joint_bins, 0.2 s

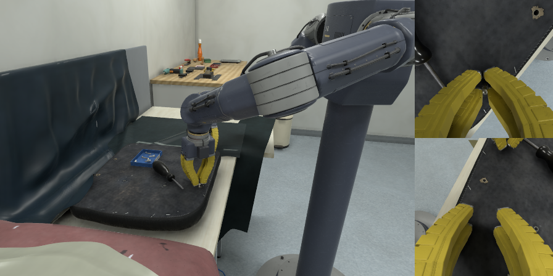R joints 36 30 -53 101 -121 71 -65, 521 3 95, 1 77 -64, 100 1 2, 31. L joints 82 38 -110 103 -124 76 -20, 551 190 87, 2 -5 -100, -92 -38 0, 3. Camera 548 957 563, -3 -92 -39, -100 3 1

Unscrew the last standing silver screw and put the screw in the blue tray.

128 128 128 128 128 128 128 69 118 130 142 127 114 143 211 1
